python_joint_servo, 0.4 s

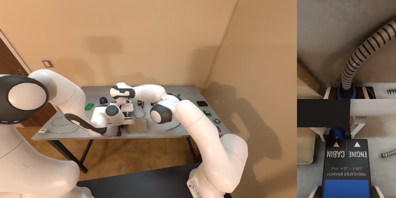R joints 34 63 8 49 15 92 42, 569 135 868, -53 5 -85, 9 100 0, 60. L joints -15 12 37 145 -82 13 94, 477 130 869, 40 -4 -91, 9 100 0, 25. Camera -78 -12 1528, 79 -11 -61, -13 -99 0
right.servo_j([0.598, 1.097, 0.134, 0.859, 0.263, 1.602, 0.732])
right.gripper.move(0.060)
left.servo_j([-0.266, 0.203, 0.645, 2.535, -1.434, 0.226, 1.632])
left.gripper.move(0.025)

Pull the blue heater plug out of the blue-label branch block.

right.servo_j([0.592, 1.117, 0.128, 0.814, 0.253, 1.621, 0.727])
right.gripper.move(0.050)
left.servo_j([-0.268, 0.177, 0.657, 2.565, -1.394, 0.217, 1.612])
left.gripper.move(0.000)
